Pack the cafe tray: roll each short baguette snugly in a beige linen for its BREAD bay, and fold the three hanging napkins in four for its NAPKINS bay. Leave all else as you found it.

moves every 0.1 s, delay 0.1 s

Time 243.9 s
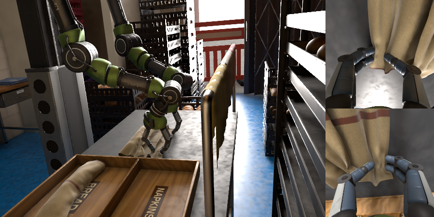C517 R487614493500600500596500472023t500480643i512520645m488519645e426521495 L500614541500600500404500528020t500518643i512481645m488480645e458519586

R497500501i500497500 L497499501t500497500m500503500
R497500501t500503500i500497500m500497500 L497499501m500502500
R497500501i500497500 L497499501i500501500
R496500501t500503500m500497500 L497500502t500501501i500500501
Rt500501500m500498500 L497500502m500499501
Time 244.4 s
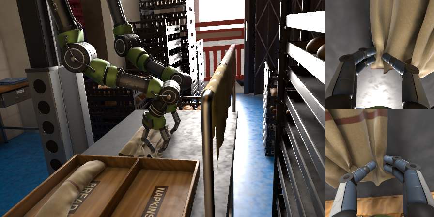C517 R486614494501600500596499472015t500484643i512516645m488515645e425521495 L499614541500600499404500528013t500515643i512485645m488484645e457520586

R497500501t500500501i500500501m500500501 Lt500502501i500499501
Rt500498501 L498500501
hold
Rt500498501 Lt500502501
Rt500498501
Ri500501500
Rt500501500i500498500m500498500 Lt500498500i500502500m500502500
Rt500506498i500494498m500494498 L498500500t500493498i500505499m500506499
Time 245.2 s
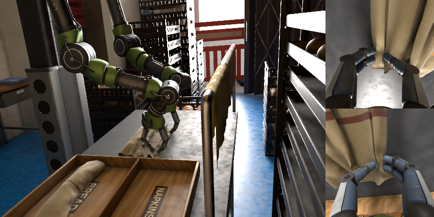C517 R486614494501600500596499472014t500484644i512516646m488515646e424521495 L499614541500600499404500528016t500517645i512484646m488483646e456520587

R498501501t500511496i500490497m500490497 Lt500488495i500510497m500510497
Rt500511496i500491497m500491497 L498500501t500488495i500510497m500510497
R497500501t500508497i500493498m500493498 L498500501i500508497m500508497
Rt500505499i500495499m500495499 Lt500495499i500505499
R497499501t500505499 L498499501t500496499i500504499m500504499
